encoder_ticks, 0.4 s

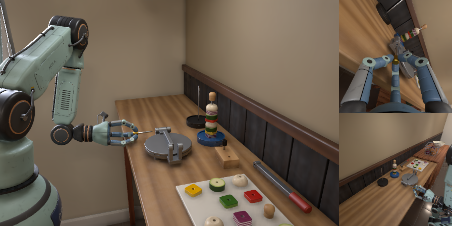R joints -62 55 136 -106 96 -107, 329 215 893, 98 -19 -10, -12 -87 49, 9, tips 0 -13 146, 13 7 146, -9 5 146. Torso joints 257. Base. Camera 151 -691 1311, 31 88 -35, 94 -34 -2
1344,2675,3597,840,3143,835,9,0,-13,146,13,7,146,-9,5,146,257,0,0,2048

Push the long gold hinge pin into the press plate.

1356,2665,3596,827,3136,821,11,1,8,133,-12,-10,127,15,-9,128,257,0,0,2048
